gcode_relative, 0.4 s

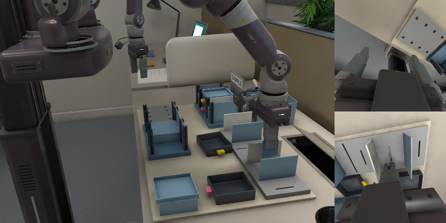R 560 -274 108, 1 0 -100, 3 -100 0, 2. L 242 339 176, -1 -1 -100, 34 -94 0, 94. Base. Camera 194 -982 534, 11 92 -39, 99 -14 -5

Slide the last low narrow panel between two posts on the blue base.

T1 G91 G1 X-52.3 Y30.6 Z34.9 A0.1 B0.4 C14.6 S0.0
